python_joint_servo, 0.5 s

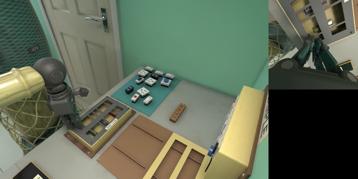R joints 91 61 83 132 -94 -85 39, 547 -214 839, 1 1 -100, 53 -85 0, 7. Torso joints 562. Camera 924 -485 1321, -31 70 -64, 93 37 -4
arm.servo_j([1.588, 1.061, 1.456, 2.303, -1.642, -1.477, 0.684])
arm.gripper.move(0.007)
torso.move(0.562)

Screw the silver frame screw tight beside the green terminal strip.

arm.servo_j([1.573, 1.085, 1.469, 2.303, -1.661, -1.505, 1.702])
arm.gripper.move(0.000)
